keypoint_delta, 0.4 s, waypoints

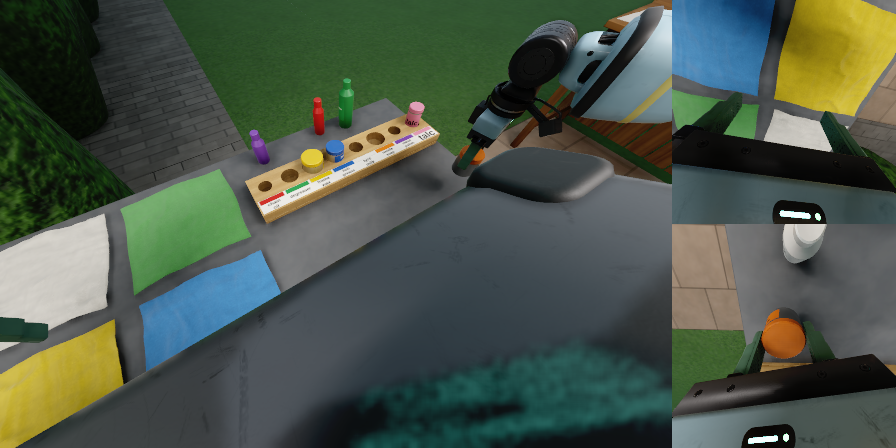R 318 383 397, 0 100 0, -70 0 -71, 52. L -419 301 -13, 0 100 0, -86 0 -52, 110. Base. Head -31 61. Camera 1286, 0 87 49, 100 0 0

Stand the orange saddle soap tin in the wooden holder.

R367484594495500494504500504 L500500501 B500500500
